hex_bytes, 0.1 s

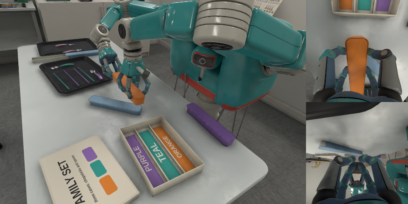R -145 378 734, 41 62 -67, 83 -55 0, 14, tips 0 -14 123, 14 0 123, 0 13 123, -14 0 123. L -51 356 579, 1 100 1, -24 1 -97, 57, tips 0 35 123, 35 0 122, 0 -35 122, -35 0 122. Base. Camera 455, 3 57 82, 100 -6 0

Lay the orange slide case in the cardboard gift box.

7FB8077FD800800800E2D80080080080080080080080080080C800804800800800800800800AAF800800800800800800800800800800800800800800800
